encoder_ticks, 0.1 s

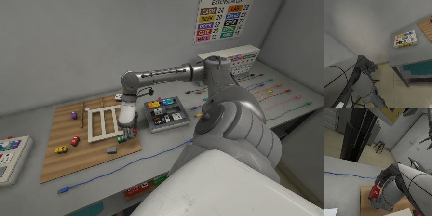R joints 32 72 -39 125 109 -75 -67, 432 -276 104, 0 -1 -100, -44 90 0, 41, tips 14 22 134, 26 78 135, 7 79 135, -11 46 60. L joints 35 138 -59 133 103 -19 18, 406 562 310, 0 0 -100, -100 0 0, 104, tips 9 10 133, 25 -112 135, 6 -113 135, -11 -113 131. Torso joints 782. Base. Head -52 46. Camera 102 -64 642, 42 -55 -72, -79 -61 0
2417,2872,1603,3469,3286,1195,1291,41,14,22,134,26,78,135,7,79,135,-11,46,60,2452,3613,1371,3558,3219,1827,2254,104,9,10,133,25,-112,135,6,-113,135,-11,-113,131,782,0,0,2048,1451,2570

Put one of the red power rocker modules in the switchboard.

2376,2912,1630,3487,3274,1268,1359,26,14,32,132,25,74,134,7,73,134,-11,46,60,2451,3614,1372,3558,3218,1827,2255,104,9,10,133,25,-112,135,6,-113,135,-11,-113,131,782,0,0,2048,1452,2570
